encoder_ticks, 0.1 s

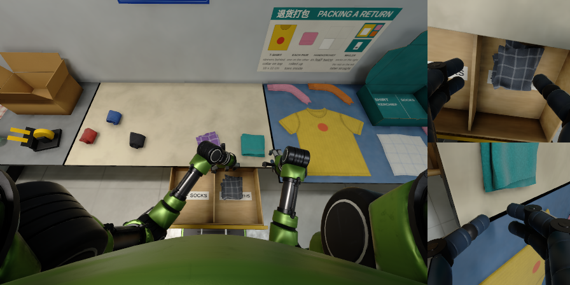R joints 16 -18 122 0 -105 -16, 422 -293 884, 64 0 -77, 77 0 64, 20, tips 0 -19 145, 12 18 146, -12 18 146. L joints -36 -5 108 29 -77 129, 372 -53 862, 3 1 -100, 5 -100 -1, 79, tips 0 49 146, 12 -47 147, -12 -47 147. Torso joints 678. Base. Head 0 62. Camera 96 -1 1665, 47 0 -88, 0 -100 0
2230,1845,3441,2049,859,1869,20,0,-19,145,12,18,146,-12,18,146,1636,1992,3281,2380,1175,3513,79,0,49,146,12,-47,147,-12,-47,147,678,0,0,2048,2048,2754

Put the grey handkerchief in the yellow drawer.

2229,1845,3441,2049,859,1869,20,0,-19,146,12,17,146,-12,18,147,1702,2030,3248,2399,1147,3484,79,0,49,146,12,-48,147,-12,-47,146,678,0,0,2048,2050,2754
